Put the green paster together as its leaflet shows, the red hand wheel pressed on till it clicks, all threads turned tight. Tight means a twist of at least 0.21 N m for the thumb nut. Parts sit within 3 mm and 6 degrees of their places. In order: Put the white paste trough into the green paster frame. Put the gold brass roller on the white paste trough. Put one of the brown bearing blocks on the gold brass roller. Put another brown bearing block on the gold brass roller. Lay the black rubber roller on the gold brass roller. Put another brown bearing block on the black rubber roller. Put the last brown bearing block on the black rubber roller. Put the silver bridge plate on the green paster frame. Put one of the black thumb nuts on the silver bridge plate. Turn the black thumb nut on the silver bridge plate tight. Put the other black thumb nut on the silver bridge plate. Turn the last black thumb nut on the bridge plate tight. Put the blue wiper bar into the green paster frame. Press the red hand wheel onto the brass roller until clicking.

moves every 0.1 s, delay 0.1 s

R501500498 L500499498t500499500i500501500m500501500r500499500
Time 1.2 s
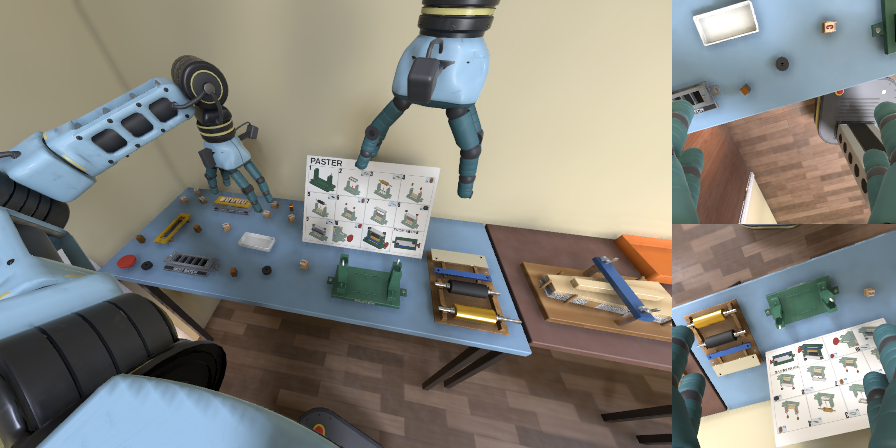C546 R524539314500600500413500549112t519434631i519566631m481566631r481434631e562503250 L445579353500600500588500452112t519566631i519434631m481434631r481566631e394547301

L499504501500496500500t500495500i500505500m500505500r500495500
L498511504500489500500
L495525511500477500500t500495500i500505500m500505500r500495500
L492540518500464500500t500495500i500505500m500505500r500495500
L489555525500451500500t500499500i500502500m500502500r500498500
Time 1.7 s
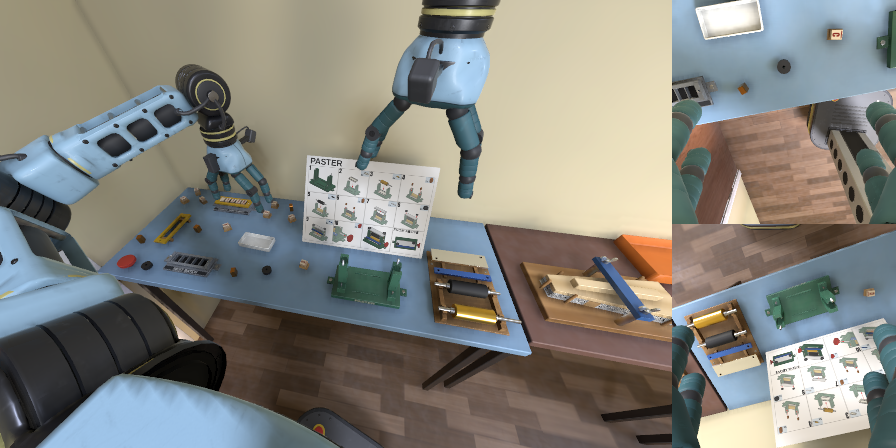C546 R524539314500600500413500549112t519434631i519566631m481566631r481434631e562503250 L444584356500600500594500465105t519560631i519439631m481439631r481561631e394547301

L486566531501440500500t500488502i500519503m500519503r500481503e504506508
Re498502501 L484573534501434501500t500498501i500503501m500503501r500497501e509506512
L483576536501430501500t500488501i500518502m500518502r500482502e513505518
L483577536501429501500t500504499i500493498m500493498r500507498e519504523
L483578536502429501500e523507526
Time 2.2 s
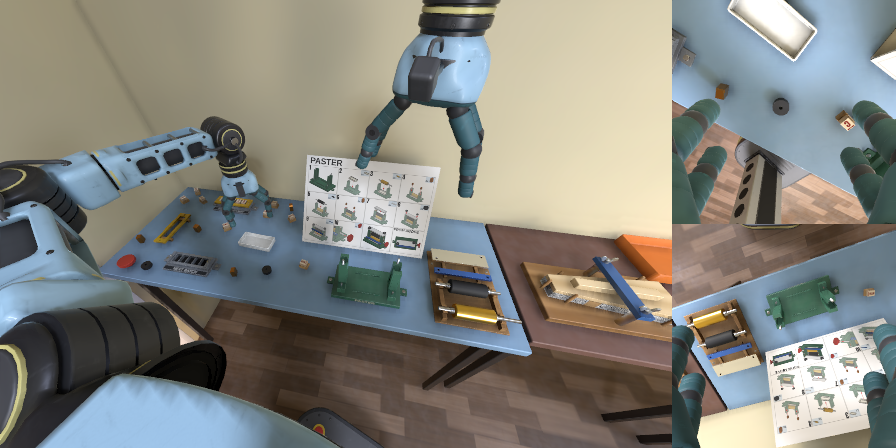C546 R524539314500600500413500549112t519434631i519566631m481566631r481434631e562503250 L439611369500600499589501546081t519550633i519453634m481453634r481547634e396549305

L485575533502436501500
L487570527502446501500t500503499
L491560519502462500500
L495550511502477500500
L498535505502488500500
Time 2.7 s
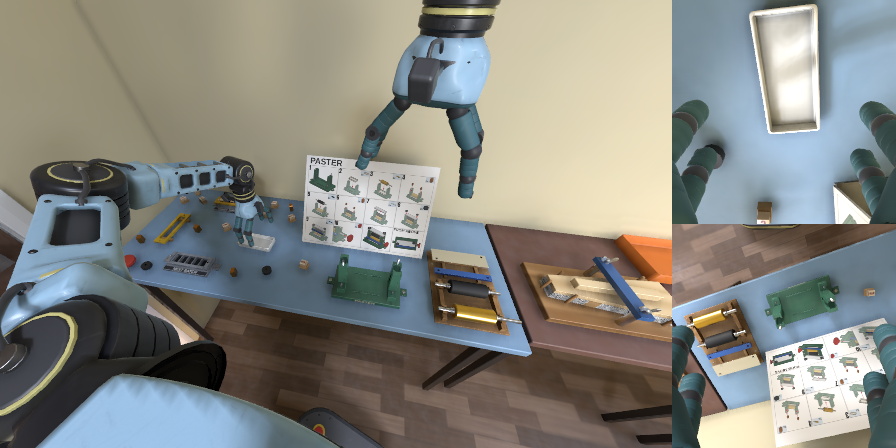C547 R524539314500600500413500549112t519434631i519566631m481566631r481434631e562503249 L434639380500600498532502595098t519557631i519443631m481443631r481557631e407553315

hold
hold
hold
hold
hold
hold
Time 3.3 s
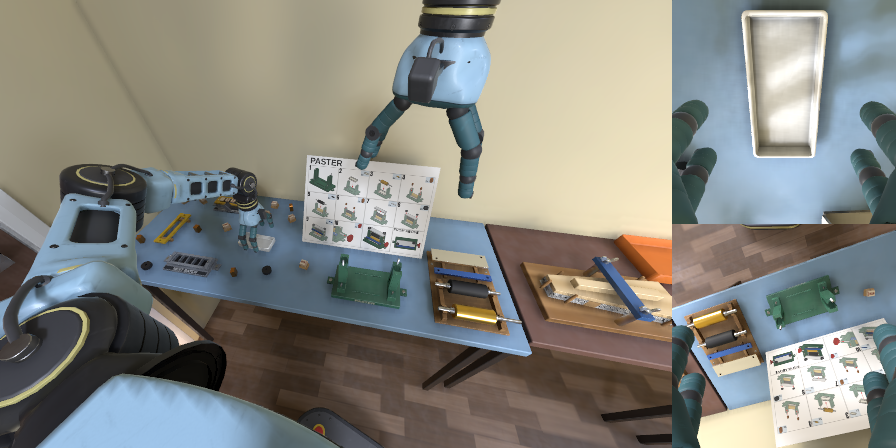C546 R524539314500600500413500549112t519434631i519566631m481566631r481434631e562503250 L433646382500600500526500597098t519557631i519443631m481443631r481557631e410556317

L500499498
L501498497
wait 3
Lt500499500i500501500m500501500r500499500
L501505499t500488500i500511500m500511500r500489500
L502511499
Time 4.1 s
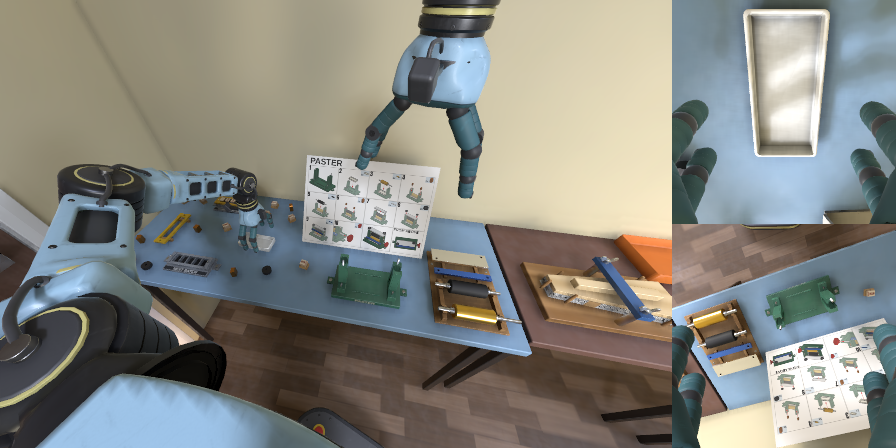C547 R524539314500600500413500549112t519434631i519566631m481566631r481434631e562503250 L434646381500600500526500597098t519557631i519443631m481443631r481557631e410555317

L502517499t500489500i500511500m500511500r500489500
L502519499501499500500t500489500i500511500m500511500r500489500
L501516499t500488500i500511500m500511500r500489500
L501511498t500488500i500511500m500511500r500489500
Lt500495500i500510500m500510500r500490500
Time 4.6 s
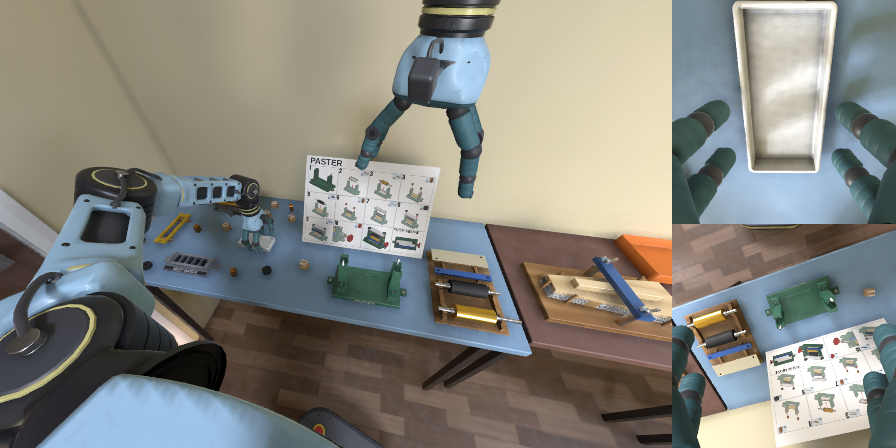C547 R524539314500600500413500549112t519434631i519566631m481566631r481434631e562503249 L434652381500600500525500597063t519538631i519459631m481459631r481541631e413558319

Lt500496500i500505500m500505500r500495500
Lt500499500i500501500m500501500r500499500
Lt500493499i500508499m500508499r500492499
Lt500488498i500516497m500516497r500484497
Lt500485496i500521495m500521495r500479495
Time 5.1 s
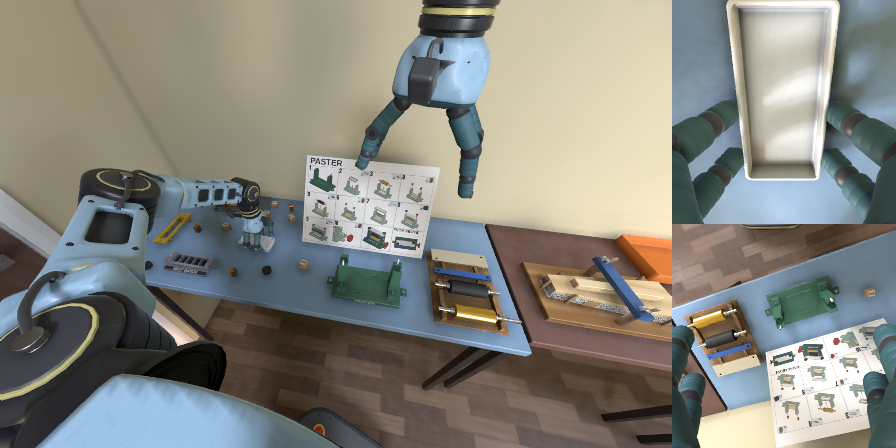C546 R524539314500600500413500549112t519434631i519566631m481566631r481434631e562503250 L434654381500600500525500597053t519533631i519465632m481465632r481534631e413559319

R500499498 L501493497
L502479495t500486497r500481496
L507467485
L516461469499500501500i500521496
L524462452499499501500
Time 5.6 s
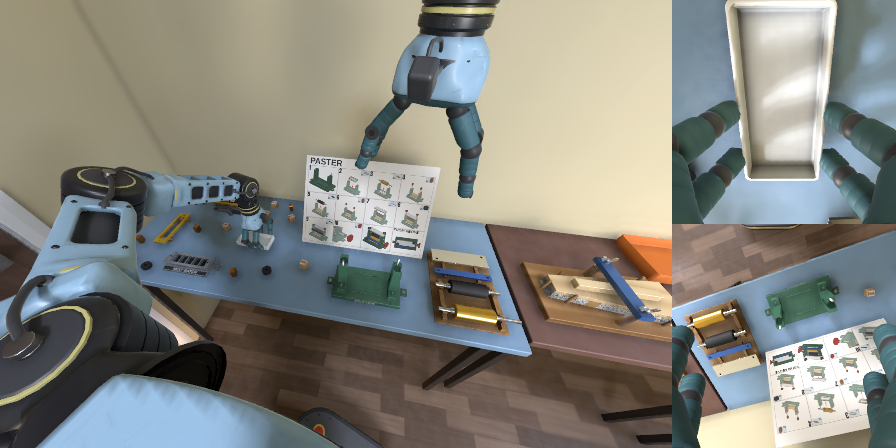C547 R524539314500600500413500549112t519434631i519566631m481566631r481434631e561503249 L435648379500600501525499597051t519532630i519465631m481466631r481532631e410556317

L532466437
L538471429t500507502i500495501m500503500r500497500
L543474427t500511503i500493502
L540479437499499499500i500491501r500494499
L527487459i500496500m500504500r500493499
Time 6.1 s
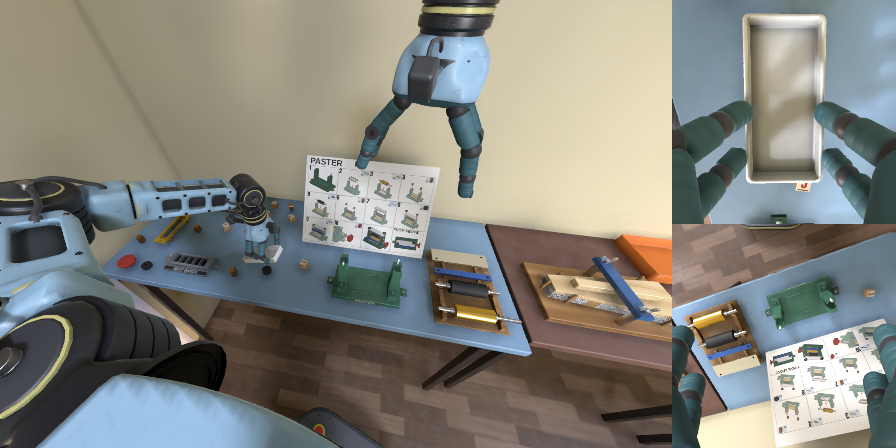C546 R524539314500600500413500549112t519434631i519566631m481566631r481434631e562503250 L448635355499600501524499597042t519529631i519471631m481466631r481535632e397554306

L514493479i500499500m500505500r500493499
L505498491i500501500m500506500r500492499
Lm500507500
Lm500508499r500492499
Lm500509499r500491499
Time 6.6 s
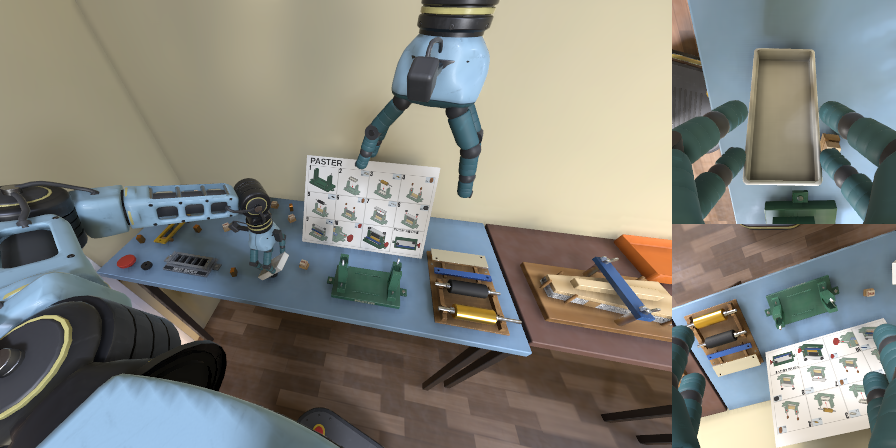C546 R524539314500600500413500549112t519434631i519566631m481566631r481434631e561503250 L453633347500600500523500597046t519530631i519469631m481465632r481534631e395554303

L499499501m500510499
L495499509r500490499
L490499518m500511498
L485499526r500489499
L482498532m500512498
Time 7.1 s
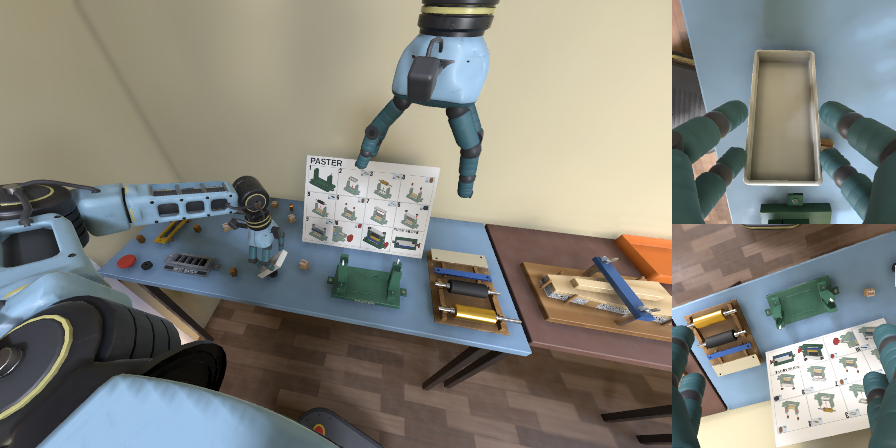C546 R524539314500600500413500549112t519434631i519566631m481566631r481434631e561503250 L451633351500600499523501597046t519530631i519469631m481466632r481534631e396554304

L480498534m500512498r500488498
L480498536m500513498r500487498
L480498536
L481499535m500514498r500486498
L482502531m500514497
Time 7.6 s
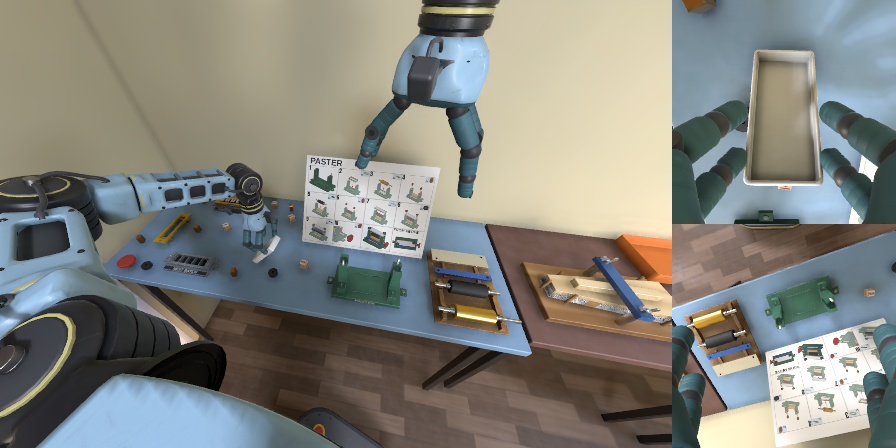C546 R524539314500600500413500549112t519434631i519566631m481566631r481434631e561503250 L444633365500600499523501597046t519530631i519469631m481466632r481534632e399553308

L487506525502500502500m500515497r500485497
L499512514502500504500
L510517504503500508500m500516497r500484497
L519520497503500511500
L522522494504500513500r500483497e524500520
